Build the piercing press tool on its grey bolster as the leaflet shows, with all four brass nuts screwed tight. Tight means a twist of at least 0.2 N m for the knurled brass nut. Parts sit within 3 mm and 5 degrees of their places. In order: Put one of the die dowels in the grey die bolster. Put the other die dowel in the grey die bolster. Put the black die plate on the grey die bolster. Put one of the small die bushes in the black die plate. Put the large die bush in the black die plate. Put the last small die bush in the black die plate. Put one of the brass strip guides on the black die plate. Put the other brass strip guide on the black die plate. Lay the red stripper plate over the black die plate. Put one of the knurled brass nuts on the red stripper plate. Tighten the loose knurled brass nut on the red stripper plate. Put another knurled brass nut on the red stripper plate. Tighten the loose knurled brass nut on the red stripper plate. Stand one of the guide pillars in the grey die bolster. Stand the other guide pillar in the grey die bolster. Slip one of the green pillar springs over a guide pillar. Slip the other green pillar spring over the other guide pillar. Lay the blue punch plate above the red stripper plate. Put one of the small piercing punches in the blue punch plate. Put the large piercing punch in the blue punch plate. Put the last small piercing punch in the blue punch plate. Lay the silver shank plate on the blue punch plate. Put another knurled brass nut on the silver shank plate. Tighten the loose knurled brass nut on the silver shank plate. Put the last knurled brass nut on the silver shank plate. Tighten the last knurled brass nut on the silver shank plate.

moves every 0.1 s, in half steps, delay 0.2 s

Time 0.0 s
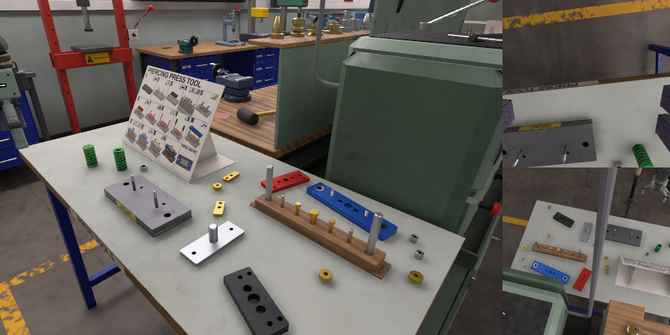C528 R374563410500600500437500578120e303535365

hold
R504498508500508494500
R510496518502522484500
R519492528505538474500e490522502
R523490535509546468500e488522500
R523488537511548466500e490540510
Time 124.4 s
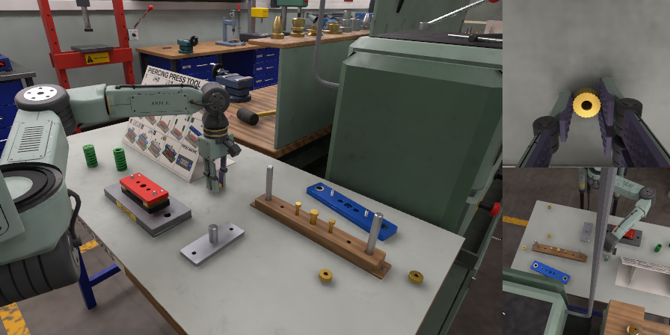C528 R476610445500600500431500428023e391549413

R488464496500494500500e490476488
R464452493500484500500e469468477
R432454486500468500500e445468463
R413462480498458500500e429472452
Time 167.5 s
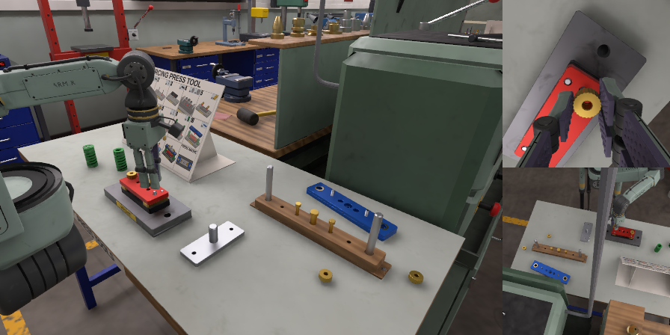C528 R441590414500600500482500402023e356543385

hold
hold
R500508500
R500516502
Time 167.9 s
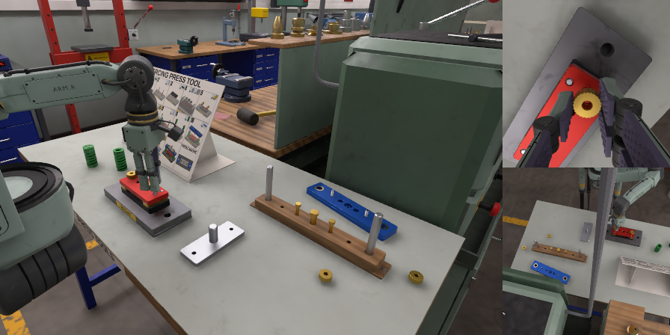C528 R441590414500600500481500402023e356543385

R500518502
R500512500
R500506500
hold
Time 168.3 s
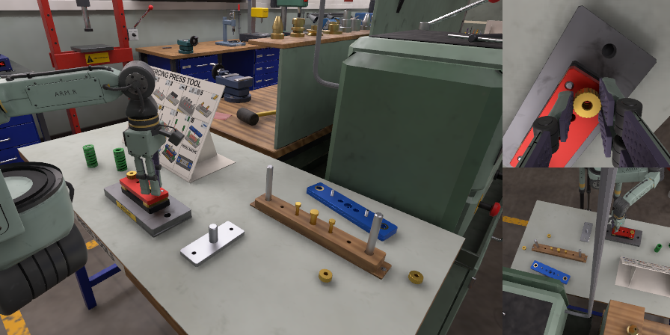C528 R441593414500600500481500402023e356545385

hold
R500502500502548502500e500516508
R500502500502596502500
R500502500500614500500e500520508
R500502500500614500500e498504500
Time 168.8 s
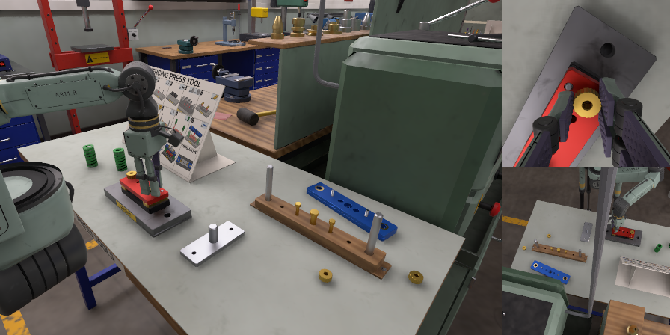C528 R441593414500600501458500409023e356549387

R500502500500614500500e500500500
R500502500500614500500e500496498
R500502502500616500500e500500500
R500502502500616502500e500496500
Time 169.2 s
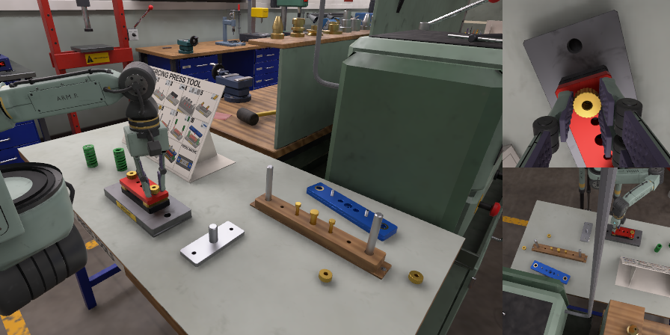C528 R441593414500600500404500473023e356549387

R500502502500614500500e500504502
R500502502502614500500e498500498
R500502502502614500500e500496498
R500502502500614500500e500500500
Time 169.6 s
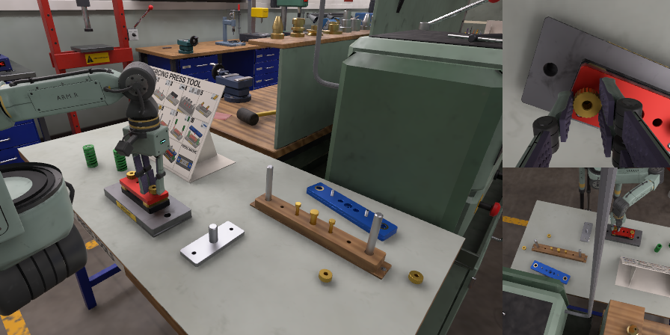C528 R441593414500600500418500557023e356549387

R500502502500612500500e500496498
R500502502502614500500e500508502
R500502502502616500500e500506502
R502502502500616500500e500508504
